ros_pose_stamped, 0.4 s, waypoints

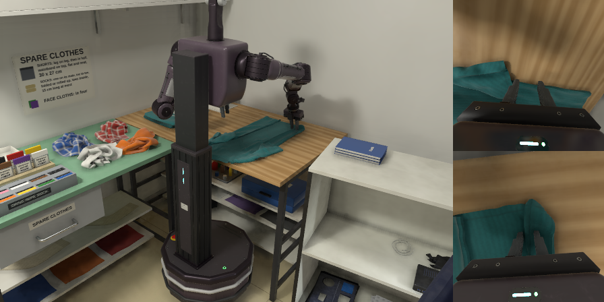R 637 -125 819, 26 -2 -97, -1 -100 2, 22. L 334 165 917, 21 0 -98, 96 17 20, 38. Base. Camera -1246 -1131 1661, 70 57 -43, 64 -77 2
right_pose: {position: {x: 0.6373, y: -0.1247, z: 0.8190}, orientation: {x: 0.991, y: -0.004, z: 0.130, w: 0.012}}
right_gripper: {position: 0.0221}
left_pose: {position: {x: 0.3343, y: 0.1649, z: 0.9169}, orientation: {x: 0.641, y: 0.760, z: 0.068, w: 0.078}}
left_gripper: {position: 0.0384}
base: {forward: 0.0000, left: 0.0000, turn_left: 0.000}

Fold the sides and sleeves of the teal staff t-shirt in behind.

right_pose: {position: {x: 0.6375, y: -0.1312, z: 0.8183}, orientation: {x: 0.991, y: -0.002, z: 0.129, w: 0.021}}
right_gripper: {position: 0.0122}
left_pose: {position: {x: 0.3344, y: 0.1649, z: 0.9169}, orientation: {x: 0.641, y: 0.760, z: 0.068, w: 0.079}}
base: {forward: 0.0001, left: 0.0000, turn_left: 0.000}
